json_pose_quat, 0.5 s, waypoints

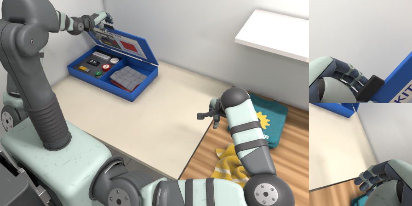R 467 -242 194, 0 -1 -100, 81 59 -1, 39, tips 13 13 105, 18 65 106, 3 65 105, -11 65 102. L 628 379 281, 60 6 -80, -79 -8 -61, 28, tips 13 -18 105, 18 -59 105, 4 -58 105, -10 -58 102. Base. Camera -118 -429 853, 57 43 -70, 59 -81 -1
{"right": {"position": [0.467, -0.242, 0.194], "rotation": [0.002, 0.451, 0.893, -0.005], "gripper": 0.039, "thumb": [0.013, 0.013, 0.105], "index": [0.018, 0.065, 0.106], "middle": [0.003, 0.065, 0.105], "ring": [-0.011, 0.065, 0.102]}, "left": {"position": [0.628, 0.379, 0.281], "rotation": [0.237, -0.704, 0.635, -0.215], "gripper": 0.028, "thumb": [0.013, -0.018, 0.105], "index": [0.018, -0.059, 0.105], "middle": [0.004, -0.058, 0.105], "ring": [-0.010, -0.058, 0.102]}, "base": [0.000, 0.000, 0.000]}

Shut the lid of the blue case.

{"right": {"position": [0.467, -0.241, 0.194], "rotation": [0.003, 0.451, 0.892, -0.005], "index": [0.018, 0.066, 0.105], "middle": [0.003, 0.065, 0.106]}, "left": {"position": [0.540, 0.370, 0.212], "rotation": [0.212, -0.712, 0.641, -0.193], "gripper": 0.024, "thumb": [0.013, -0.021, 0.105], "index": [0.017, -0.058, 0.105], "ring": [-0.010, -0.058, 0.103]}}
